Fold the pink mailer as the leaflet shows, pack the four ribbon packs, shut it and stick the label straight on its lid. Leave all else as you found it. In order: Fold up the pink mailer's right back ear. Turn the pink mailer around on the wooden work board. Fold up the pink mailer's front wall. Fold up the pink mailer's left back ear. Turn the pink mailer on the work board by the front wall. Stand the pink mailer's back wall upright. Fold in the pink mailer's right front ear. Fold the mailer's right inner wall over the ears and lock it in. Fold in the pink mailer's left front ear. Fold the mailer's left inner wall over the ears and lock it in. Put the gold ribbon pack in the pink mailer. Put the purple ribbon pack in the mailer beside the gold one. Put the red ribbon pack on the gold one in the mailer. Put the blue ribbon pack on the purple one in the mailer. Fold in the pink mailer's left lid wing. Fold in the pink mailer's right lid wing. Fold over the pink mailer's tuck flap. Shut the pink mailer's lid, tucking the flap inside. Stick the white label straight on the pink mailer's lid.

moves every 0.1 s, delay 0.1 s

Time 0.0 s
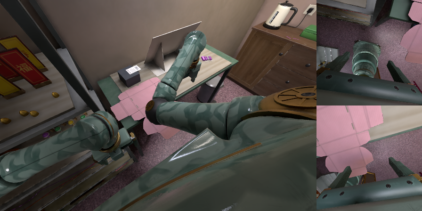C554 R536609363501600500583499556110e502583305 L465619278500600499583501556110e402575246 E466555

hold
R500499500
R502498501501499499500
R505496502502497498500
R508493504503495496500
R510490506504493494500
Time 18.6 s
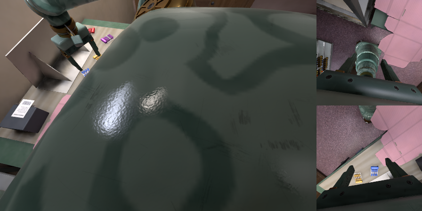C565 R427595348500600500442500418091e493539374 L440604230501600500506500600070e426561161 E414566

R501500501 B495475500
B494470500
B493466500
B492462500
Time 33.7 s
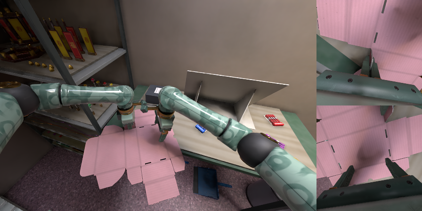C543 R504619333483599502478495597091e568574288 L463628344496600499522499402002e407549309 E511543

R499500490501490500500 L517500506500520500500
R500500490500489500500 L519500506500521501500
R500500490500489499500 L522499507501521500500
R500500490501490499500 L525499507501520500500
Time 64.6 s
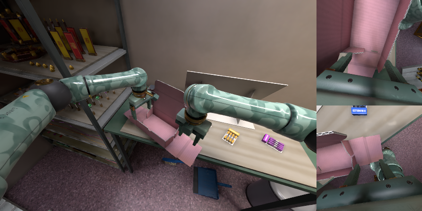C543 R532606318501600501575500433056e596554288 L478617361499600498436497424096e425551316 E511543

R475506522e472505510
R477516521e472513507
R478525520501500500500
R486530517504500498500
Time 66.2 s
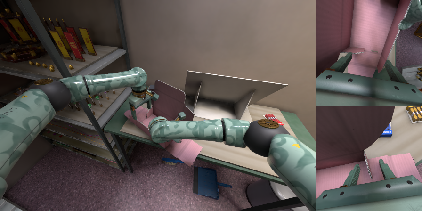C543 R529627339545576547575496434056e570565292 L478617361499600498436497424096e425550316 E511543

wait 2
R499499500498500502500
R494492494491501509500
R488484489482501517500
R485479486478500521500
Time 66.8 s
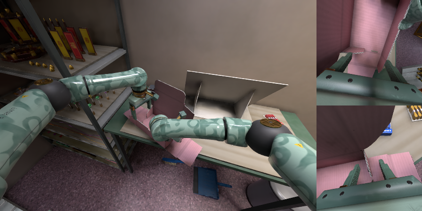C543 R528626337541581542575497433056e572564293 L478617361499600498436497424096e425550316 E511543

R484477485477500522500
R486477483477500522500
R492478480479500520500
R512488474487500514500e534504488
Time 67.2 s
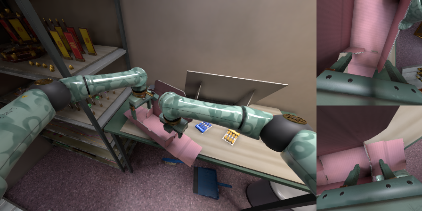C543 R522616330512598513575499434056e579560292 L478617361499600498436497424096e425551316 E511543

R532500468495500508500e548510478
R540514466499500509500
R539524467501500512500
R537528468502499513500
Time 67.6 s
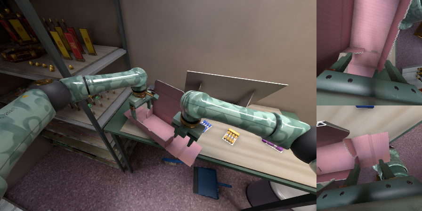C543 R531615318495600503575506434056e598564284 L478617361499600498436498424096e425551316 E511543

R536528470502499513500
R535528471502499514500
R532526473502499513500
R520517483501499508500
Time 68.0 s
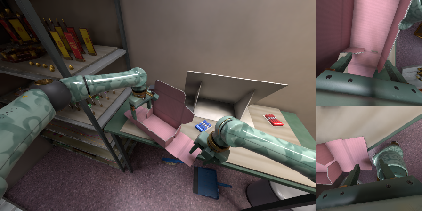C543 R545625305478597506574521436056e619574259 L478617361499600498436498424096e425551316 E511543

R508507494500500503500
R502502500
hold
R500501501
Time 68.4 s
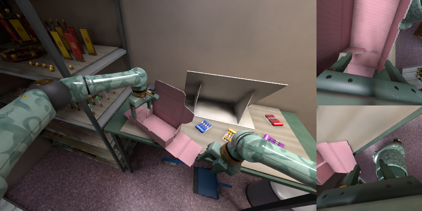C543 R553631299468594507572529437056e624575248 L478617361499600498436497424096e425551316 E511543

hold
R499504502500500501500
R498520501504500505500
R496533502508500509500
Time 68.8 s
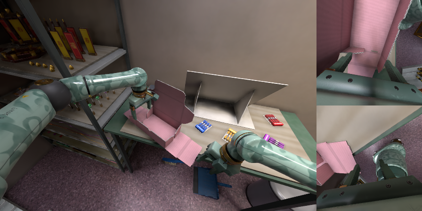C543 R552633299467594508571531437056e624575248 L478617361499600498436497424096e425551316 E511543

R491524506507500507500
R487505511
R489487511501501500500
R491472509501502498500
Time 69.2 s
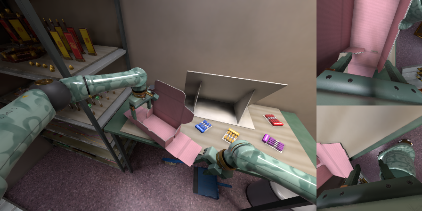C543 R549640301460591514569540440052e623580244 L478617361499600498436497424096e425551316 E511543

R488458513501502493500
R484451518500503488500
R479453522497504482500
R476458525495503479500
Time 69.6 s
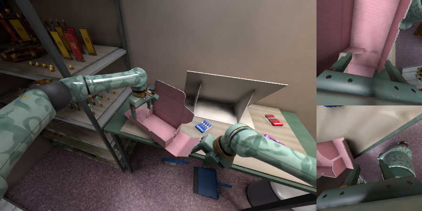C543 R544622306472594517571532438055e621575254 L478617361499600498435497424096e425551316 E511543

R473465527493501481500
R473473526490501485500
R474482525491501489500
R474490525494500492500
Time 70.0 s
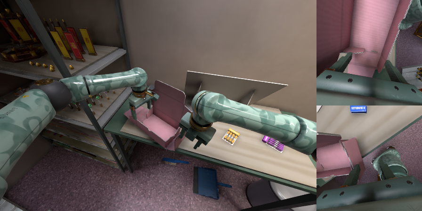C543 R534609315494600507574509434056e602561282 L478617361499600498435497424096e425551316 E511543

R475499523497500496500e463495519
R476506522499500499500e468506512 L501515499
R477517521
R478526521
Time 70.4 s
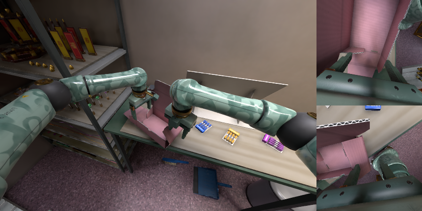C543 R523607324502600501574500433056e586556291 L478617361499600497435497424096e425551316 E511543

R486530517504500497500
R495530512508500494500
R506527509512500490500
R514524509516500486500
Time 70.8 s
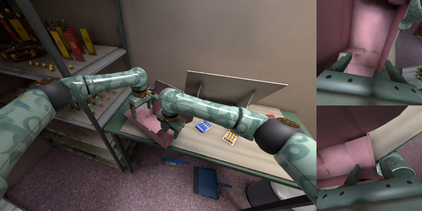C543 R517619331508599509574500433056e576563292 L478617361499600497435497424096e425551316 E511543

R520518511521500482500
R523513513523500480500
R522511514521500479500
R520510514516500481500
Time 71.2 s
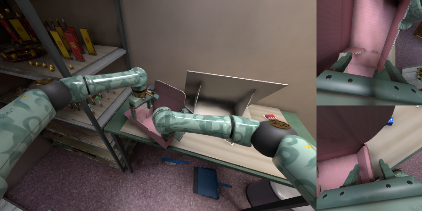C543 R525625335533587537575500434056e574565292 L478617361499600497435497424096e425551316 E511543

R513507509509500488500
hold
hold
R501502502
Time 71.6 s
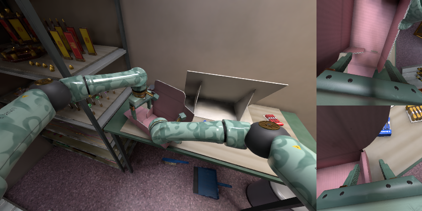C543 R530627338545576547575497434056e571566292 L478617361499600497436497424096e425551316 E511543

hold
R501502501499501500460
R499502502499501500460
R499503503500500499460
R503503502499500499478
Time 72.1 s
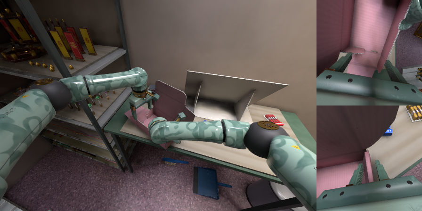C543 R529627338545576547575497434036e570566292 L479617360500600497435498424096e425551316 E511543

R502503503499501499500
R499503504502501502500
R496503506505500506500
R495503507507500508500
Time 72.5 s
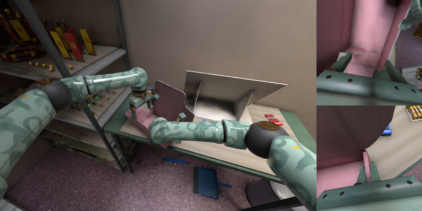C543 R529627339543576549574500433009e571566292 L478617361499600497436497423097e425551317 E511543

R494503507507499508500
R496503505501499501500
R499504503494499494500
R498504503495498495500
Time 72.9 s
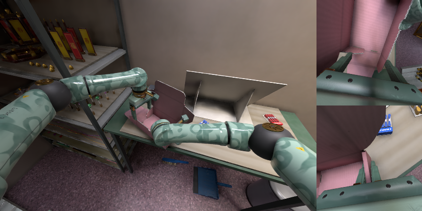C543 R529627339541576551574506433011e572567292 L478617361499600497436497423096e425551317 E511543

hold
hold
R497508504500500501497
R497512504
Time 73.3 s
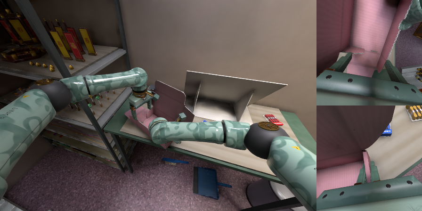C543 R529627339544576548574499433009e570567292 L478617361499600497436497423097e425551317 E511543

R497518504
R498523503500499501505
R498525503499499501505
R498525503
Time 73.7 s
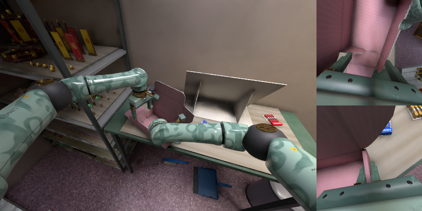C543 R529629339544575548574499433010e570568292 L478617361499600497436497423097e425551317 E511543

R498525504
R500502504500500500500 L500503504499500500500
hold
R500501505 L499503504
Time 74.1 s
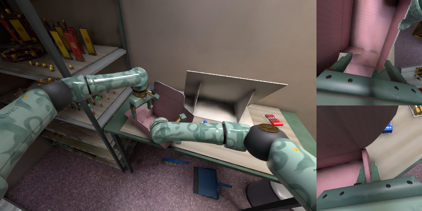C543 R529629338542578546574499433010e571568291 L478617360498600496436496424095e426550316 E511543

R500501500502500498500
hold
R500502500501500498490 L499496498501501500460
L498482494502502499500
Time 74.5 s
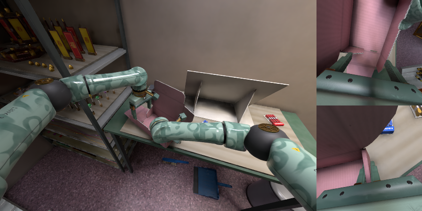C543 R529629339543578546574499433010e571568291 L478617360499600497436497423096e425550316 E511543

R503501500 L497477492503495498500
R509501500502499499500 L497486492501481499500
R514502500501497500500 L497496492500471499500
R516502499501497500500 L498499492500467499500
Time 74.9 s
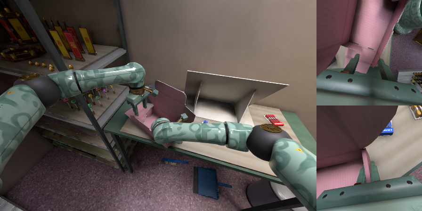C543 R531629339542577548575500434009e573568290 L477610357501600500450500414056e420546315 E511543

R516502499502497500500 L498498491500467499500
R515501499502497500500 L497498492500467499500
R515502500502497500500 L498499492500467499500
R515501500502497501500 L497499492500467499500
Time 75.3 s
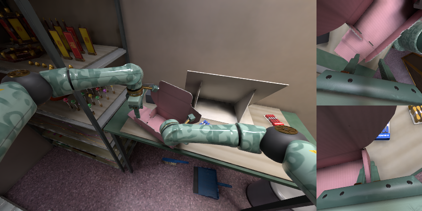C543 R537629338539577551578502437009e580567289 L476609354502600502496502400056e416543314 E511543

R516501500502497501500 L497499492500468499500
R516501500502497500500 L497498492500468499500e495489498
R515501499502497500500 L497499491500467499500
R515501499502497500500 L497498492500467499500
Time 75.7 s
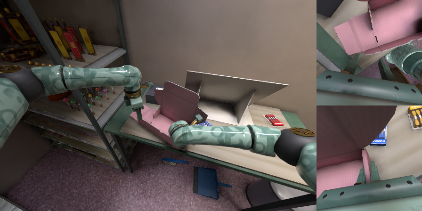C543 R542629338536577553580505440009e588567286 L475609351502600503538502407056e413540313 E511543

R515501500502497501500e517496495 L497499492500468499500
R515501500502497501500e516495494 L498498492500469499500
R512501500502497500500 L498499494500476499500
L499499497500487499500
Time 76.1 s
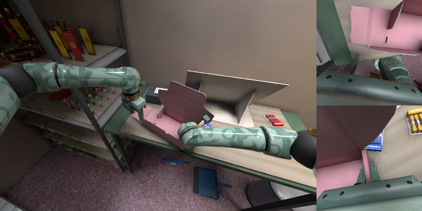C543 R549629338532577555582507443009e595565284 L474608347502600505579502439056e411536312 E511543

L499501498500495500500
R501502500
hold
hold
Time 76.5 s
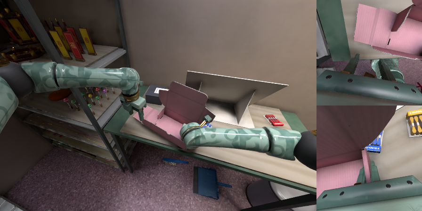C543 R550629338531577556583507444009e596565283 L473608346502600505584502446056e411535312 E511543

hold
hold
L501500499
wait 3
L499514502
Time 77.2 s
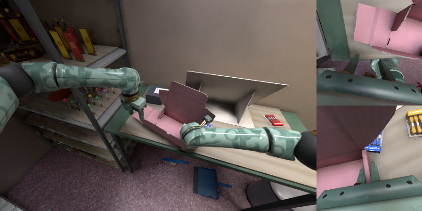C543 R550629338531577556583507444009e596565283 L474608346502600505584502445056e411535312 E511543

L498528503499500499500
L497535503
L498532506500500499500
L505519515
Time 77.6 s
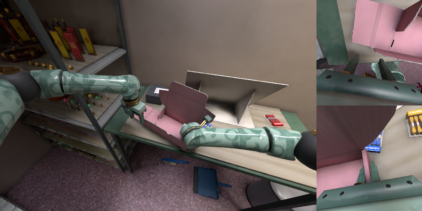C543 R550629338531577556583507444009e597565283 L473618347502600504584500445056e412541312 E511543

L513506525
L524501524499500501500
L532501517497500502500
L536501505496500502500
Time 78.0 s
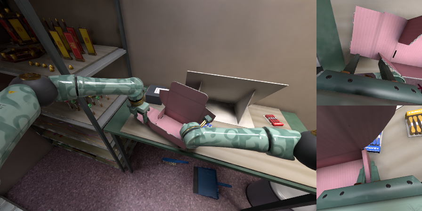C543 R550629338532577555582507443009e596565283 L476623355502600504584500445056e421546315 E511543

L536502493496499503500
L529502483497499503500
L521502477497500502500
L512501473
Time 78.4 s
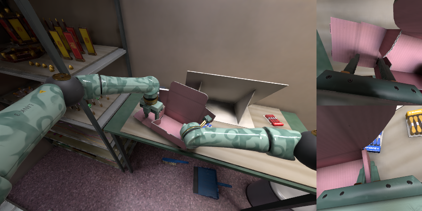C543 R550629338531577556582507444009e596565283 L492624354498600497584500446056e436547318 E511543

L505501473
R501501500501500499500 L500500482e495494501
L498499496
R501501500 L490495520501500499500
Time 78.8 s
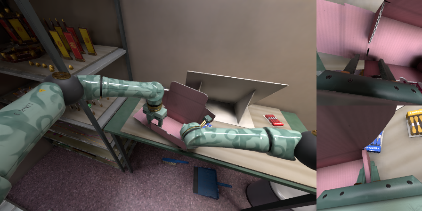C543 R550629338530577556583507445009e597565283 L495625345497600496584500446056e435546318 E511543

L479490540502500498500
L466488542502500497500
L457488536502500496500
L452495535500500495500
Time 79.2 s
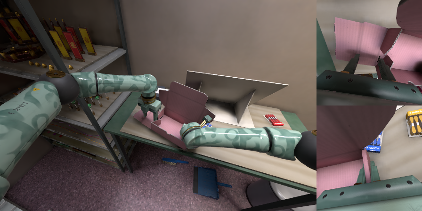C543 R550629338531577556583507444009e596564283 L489622355500600498584499446056e431545317 E511543

L452504536497500495500
L454508536496500495500
L458507533497500495500
L473505520498500497500
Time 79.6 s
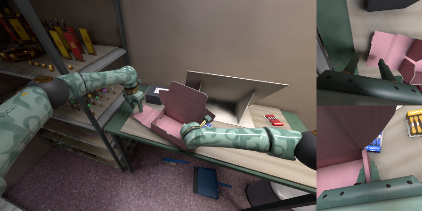C543 R550629338531577555583507444009e597564283 L466621372508600495584490446056e425549316 E511543

L489503508
hold
hold
hold
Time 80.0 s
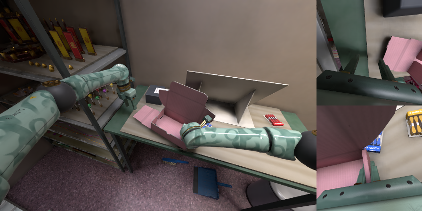C543 R550629338531577556583507444009e596565283 L459623378511599493583487446056e428552316 E511543

hold
R501501500503500501500 L501511499496500495500
R501501500504500503500 L502522499493500490500
L508520495494500491500
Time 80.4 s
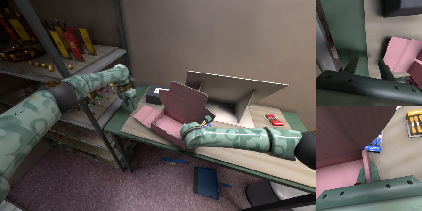C543 R550629338530577556583508444009e597565283 L459624378513599491583484446056e430553316 E511543

L514506491
L513489491
L510474492
L517462490502500502500e477473501
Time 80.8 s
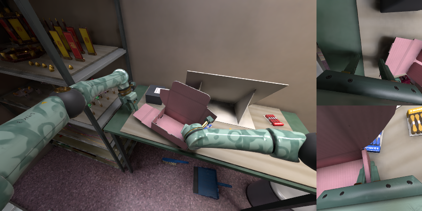C543 R550629338528577557583511445009e599565282 L463627375521597486581475447054e432556316 E511543

L522454487504500505500
R499501501501500498500 L524466483504500505500
R499502501499500495500 L525487483502500504500
R499503502497500493500 L527492482503500506500
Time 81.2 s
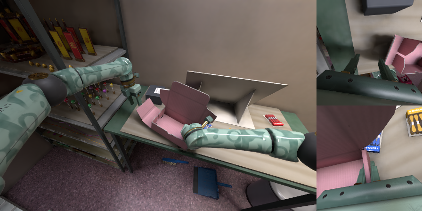C543 R550629338530577556583509444009e597565283 L470612371516598490582482446055e423545316 E511543

R499504502498500493500 L530484480506500509500
R499503501500500495500 L531482479506500509500
L530489480505500508500
L528497482
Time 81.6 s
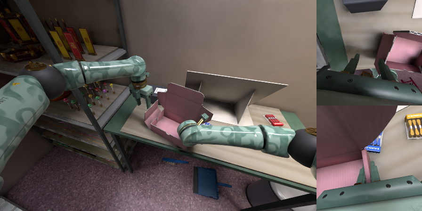C543 R550629338535578552583499444009e594565285 L483606362505600497584495446056e427539317 E511543

L526503483
L525514483
L525524483500500500500
L520529489503500498500e511512501
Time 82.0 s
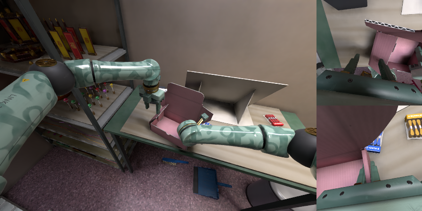C543 R550629338535578551583499444009e594565285 L494608355501600500584499446056e434538318 E511543

L512530497507500495500
L506527507513500492500
L503523515517500489500
L503517521522500485500
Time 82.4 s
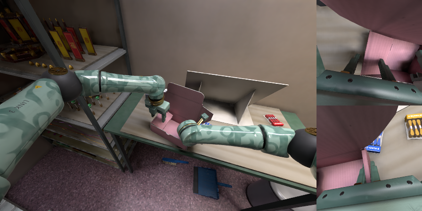C543 R550629338536578551583499444009e594564285 L500620353507599510584500446056e434544318 E511543

L505512525526499483500
L506509526526500484500
R499503500502500498500 L506508525524500488500
L503506517517500493500
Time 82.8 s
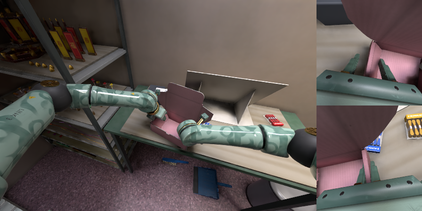C543 R550629338536578551583499444009e594565285 L503626362527586542584500445056e425553315 E511543

L501503508
hold
hold
L500500501501499500460
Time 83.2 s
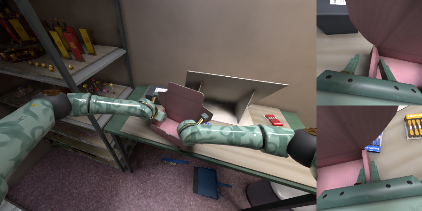C543 R550629338536578551583499444009e593565285 L504627366533578554584503445056e423558314 E511543

L501501500500499500460
L498501503501499501462
L496501505501499501500
L498501503499499498500
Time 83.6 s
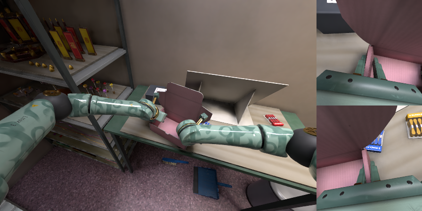C543 R549629339535578551583500444009e593565285 L506627365535577553583501445020e423559314 E511543

R502503499 L501501500496499495500
L504501498494499492500
L504501497494500492500
L502502498499500500500
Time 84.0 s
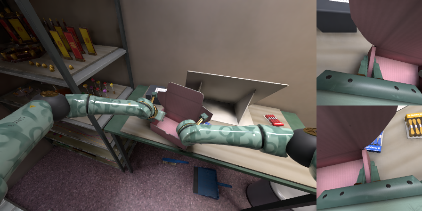C543 R550629338536578551582499443009e593565285 L505627365539577551584493446011e421559313 E511543

L499502500504500507500
L499502500503501506500
L500502500500501502500
hold
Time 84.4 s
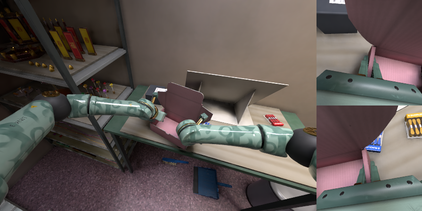C543 R549629338536578551582499443009e593565285 L505627365535577554584499446009e422559313 E511543

hold
L500506500499500500505
L500510500
L500515500
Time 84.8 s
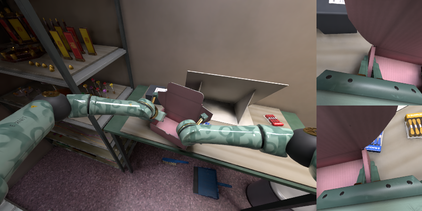C543 R550629338536578551582499443009e593565285 L505627365535577553584499445009e422559313 E511543

L500519500499499500505e505507500
L500521500499499500505
L500521500
hold
